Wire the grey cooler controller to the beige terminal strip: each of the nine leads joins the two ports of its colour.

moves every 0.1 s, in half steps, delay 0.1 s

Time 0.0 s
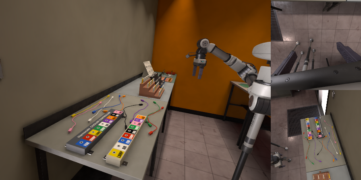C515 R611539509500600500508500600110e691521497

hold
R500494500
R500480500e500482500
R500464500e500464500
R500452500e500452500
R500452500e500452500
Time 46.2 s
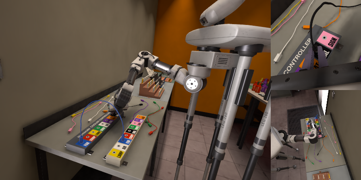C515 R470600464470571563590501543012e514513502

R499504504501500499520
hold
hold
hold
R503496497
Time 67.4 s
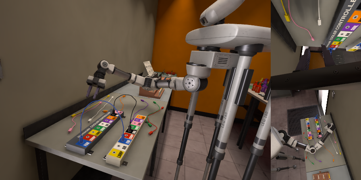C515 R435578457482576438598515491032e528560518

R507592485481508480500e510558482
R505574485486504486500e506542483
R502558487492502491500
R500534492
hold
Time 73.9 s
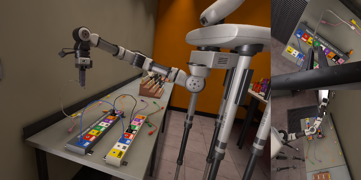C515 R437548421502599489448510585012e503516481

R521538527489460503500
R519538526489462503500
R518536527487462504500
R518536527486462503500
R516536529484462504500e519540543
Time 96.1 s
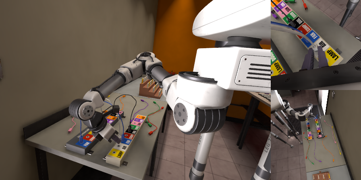C515 R486595386549577542565500424012e511513425

hold
R497506500500500500490
R494512500
R494516500
R497512500
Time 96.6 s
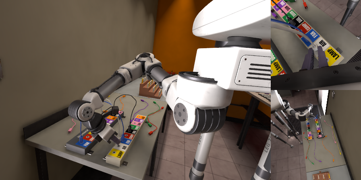C515 R485597386549577542564500424012e511514425

R501510501
R503506503
R504504504
R508506506
R508506506
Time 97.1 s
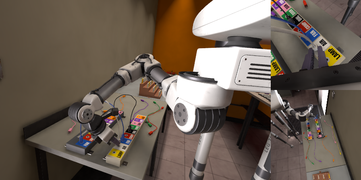C515 R485598387549577542564500424012e510515425

R508506506
R503512503
R500518500
R500524500
R500530500496500504500
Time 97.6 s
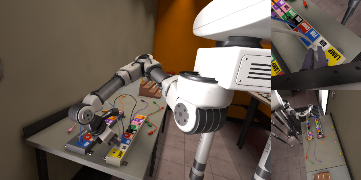C515 R485599387550576543565501424012e509517425

R500532500494500506500
R501538501493500507500
hold
hold
R501518501494500503500
R501506501496500501500e510490502
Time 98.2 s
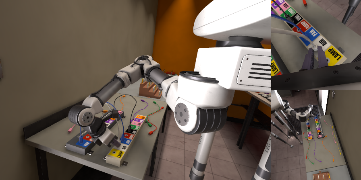C515 R486600387549576543565501424012e509518425

R501500501e508490500
R501496501
hold
hold
R500506500501500499500
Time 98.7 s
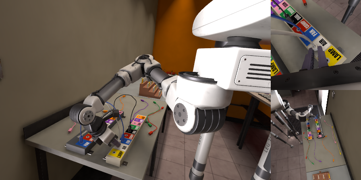C515 R486600387548577541565500424012e511516425

R500512500501500499510
R500508500
R501504501500500500520
R501502501
hold
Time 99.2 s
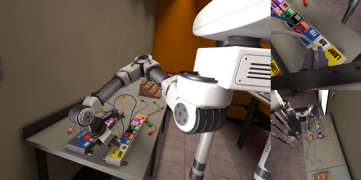C515 R486600387549576542565501424017e509517425

R500498500
hold
hold
hold
Re504522507
Re511544514
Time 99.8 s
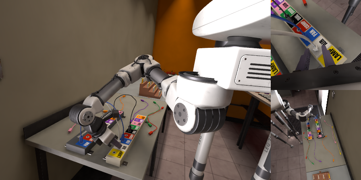C515 R486600387549577542565501424032e510516425

Re518556519
hold
hold
R500500500500500500500
R500500500
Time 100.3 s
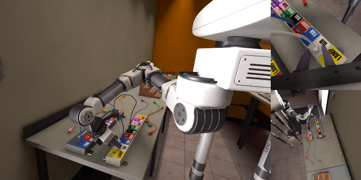C515 R486600387549577542565500424032e512525428

hold
hold
R487478490e482466487
R474454478e465422470
R458432468497502503500e463408461
R454428467494506506500e479432470
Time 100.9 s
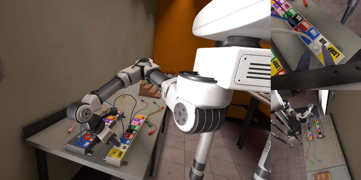C515 R483596385549577542565500424032e509518425

R457434472488514514500e507462490
R464448482484522518500e531496512
R470458490483528522500e545506521
R472464494484532521500
R473464495485534520500
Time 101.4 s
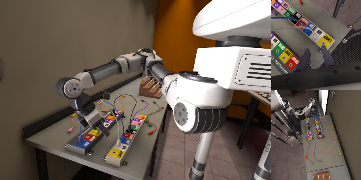C515 R473581379544586527554499416032e512509424

R473464498487536518500
R475462500491536517500e534490506
R473462501491536514500e528486503
R473462501493538513500e524486502
R473462504491538511500e524488502
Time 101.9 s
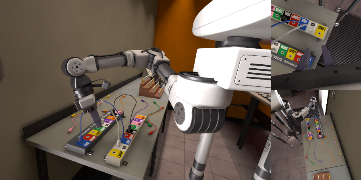C515 R466572378535594506526497403032e521508426

R473462504493540510500e520488500
R473460504493540507500e517486497
R474460505494540506500e514486497
R477460508496540504500
R480460514496540504500e511510506
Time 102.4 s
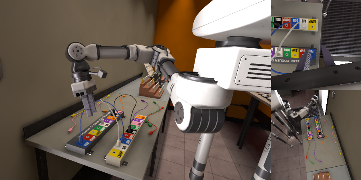C515 R459562379526596489492491401032e525504426

R483462517496540501500e511518509
R485464522494540500500e517508506
R491464525496540499500e523490500
R498466530496540499500e527486499
R501470533496540496500e528484498
